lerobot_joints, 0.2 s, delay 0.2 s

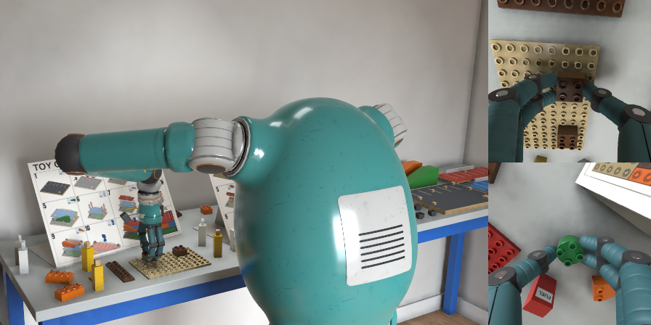R joints 66 61 -56 43 85 -76 -50, 553 -518 24, 0 0 -100, 71 70 0, 25, tips 0 -22 145, 12 19 146, -12 20 146. L joints 77 63 -80 108 -104 71 66, 434 219 34, 0 0 -100, 100 4 0, 26, tips 0 22 145, 12 -20 146, -12 -21 147. Torso joints 455. Base. Camera -1074 863 714, 82 -51 -25, -53 -85 3
{"right_j1.pos": 66.2, "right_j2.pos": 61.0, "right_j3.pos": -56.0, "right_j4.pos": 43.4, "right_j5.pos": 84.5, "right_j6.pos": -75.7, "right_j7.pos": -50.0, "right_grip.pos": 20, "right_thumb_x.pos": 0.0, "right_thumb_y.pos": -22.1, "right_thumb_z.pos": 145.1, "right_index_x.pos": 11.5, "right_index_y.pos": 19.3, "right_index_z.pos": 146.1, "right_middle_x.pos": -11.5, "right_middle_y.pos": 20.4, "right_middle_z.pos": 146.5, "left_j1.pos": 76.9, "left_j2.pos": 63.4, "left_j3.pos": -79.9, "left_j4.pos": 107.8, "left_j5.pos": -103.5, "left_j6.pos": 71.3, "left_j7.pos": 66.1, "left_grip.pos": 20, "left_thumb_x.pos": 0.0, "left_thumb_y.pos": 22.3, "left_thumb_z.pos": 145.0, "left_index_x.pos": 11.5, "left_index_y.pos": -20.4, "left_index_z.pos": 146.5, "left_middle_x.pos": -11.5, "left_middle_y.pos": -20.5, "left_middle_z.pos": 146.6, "t1.pos": 455.2, "forward.pos": 0.0, "left.pos": 0.0, "turn_left.pos": 0.0}

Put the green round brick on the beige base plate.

{"right_j1.pos": 66.2, "right_j2.pos": 61.0, "right_j3.pos": -56.0, "right_j4.pos": 43.4, "right_j5.pos": 84.5, "right_j6.pos": -75.7, "right_j7.pos": -50.0, "right_grip.pos": 8, "right_thumb_x.pos": 0.0, "right_thumb_y.pos": -17.4, "right_thumb_z.pos": 143.9, "right_index_x.pos": 11.5, "right_index_y.pos": 16.1, "right_index_z.pos": 145.3, "right_middle_x.pos": -11.5, "right_middle_y.pos": 15.9, "right_middle_z.pos": 145.4, "left_j1.pos": 76.6, "left_j2.pos": 63.3, "left_j3.pos": -80.0, "left_j4.pos": 107.6, "left_j5.pos": -103.8, "left_j6.pos": 71.0, "left_j7.pos": 66.0, "left_grip.pos": 9, "left_thumb_x.pos": 0.0, "left_thumb_y.pos": 0.5, "left_thumb_z.pos": 136.5, "left_index_x.pos": 11.5, "left_index_y.pos": -2.9, "left_index_z.pos": 139.8, "left_middle_x.pos": -11.5, "left_middle_y.pos": -2.0, "left_middle_z.pos": 139.8, "t1.pos": 455.2, "forward.pos": 0.0, "left.pos": 0.0, "turn_left.pos": 0.0}
